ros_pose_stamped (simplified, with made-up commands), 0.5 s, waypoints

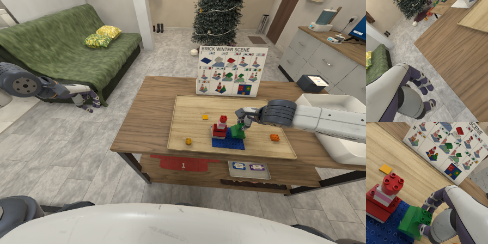R 499 -241 902, 0 0 -100, 100 -2 0, 25, tips 13 27 124, 23 67 125, 5 68 125, -10 43 56, -22 41 51. L 469 430 991, 0 0 -100, -99 17 0, 16, tips 15 -31 124, 24 -62 126, 6 -62 125, -10 -40 66, -22 -39 60. Base. Head 5 51. Camera 125 7 1365, 62 5 -78, 9 -100 0
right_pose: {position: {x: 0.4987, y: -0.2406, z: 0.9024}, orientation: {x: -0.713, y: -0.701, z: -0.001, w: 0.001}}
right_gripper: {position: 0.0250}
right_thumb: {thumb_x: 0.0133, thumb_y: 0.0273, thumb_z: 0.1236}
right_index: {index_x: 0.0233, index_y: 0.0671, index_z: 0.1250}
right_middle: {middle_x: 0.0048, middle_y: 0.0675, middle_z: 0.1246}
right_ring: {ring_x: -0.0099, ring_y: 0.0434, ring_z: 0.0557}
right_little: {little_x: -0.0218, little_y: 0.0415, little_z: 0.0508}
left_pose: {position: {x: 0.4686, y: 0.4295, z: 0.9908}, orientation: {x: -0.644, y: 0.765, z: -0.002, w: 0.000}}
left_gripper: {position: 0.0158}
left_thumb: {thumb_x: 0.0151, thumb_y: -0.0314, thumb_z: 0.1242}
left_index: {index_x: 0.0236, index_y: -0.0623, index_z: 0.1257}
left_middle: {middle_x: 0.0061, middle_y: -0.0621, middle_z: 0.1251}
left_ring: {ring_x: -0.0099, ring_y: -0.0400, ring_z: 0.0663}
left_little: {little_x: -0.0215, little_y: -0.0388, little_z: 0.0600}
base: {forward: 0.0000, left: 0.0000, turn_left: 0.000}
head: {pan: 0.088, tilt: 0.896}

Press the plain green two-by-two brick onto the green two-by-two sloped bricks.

right_pose: {position: {x: 0.4985, y: -0.2400, z: 0.9002}, orientation: {x: -0.713, y: -0.702, z: 0.000, w: 0.002}}
right_gripper: {position: 0.0105}
right_thumb: {thumb_x: 0.0180, thumb_y: 0.0664, thumb_z: 0.1049}
right_index: {index_x: 0.0210, index_y: 0.0466, index_z: 0.1180}
right_middle: {middle_x: 0.0049, middle_y: 0.0476, middle_z: 0.1158}
right_ring: {ring_x: -0.0100, ring_y: 0.0437, ring_z: 0.0555}
right_little: {little_x: -0.0211, little_y: 0.0406, little_z: 0.0513}
left_pose: {position: {x: 0.4689, y: 0.4294, z: 0.9906}, orientation: {x: -0.644, y: 0.765, z: -0.002, w: 0.000}}
left_thumb: {thumb_x: 0.0154, thumb_y: -0.0317, thumb_z: 0.1245}
left_middle: {middle_x: 0.0061, middle_y: -0.0629, middle_z: 0.1257}
left_ring: {ring_x: -0.0099, ring_y: -0.0400, ring_z: 0.0664}
left_little: {little_x: -0.0214, little_y: -0.0394, little_z: 0.0597}
